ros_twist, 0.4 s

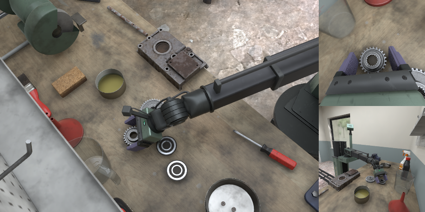R 883 -338 25, 64 -43 -64, -56 -83 0, 79. Camera 997 36 919, -24 -39 -89, -74 66 -9

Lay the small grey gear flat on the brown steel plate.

twist: {linear: {x: 0.000, y: 0.000, z: 0.003}, angular: {x: 0.00, y: 0.00, z: 0.00}}
gripper: {position: 0.058}
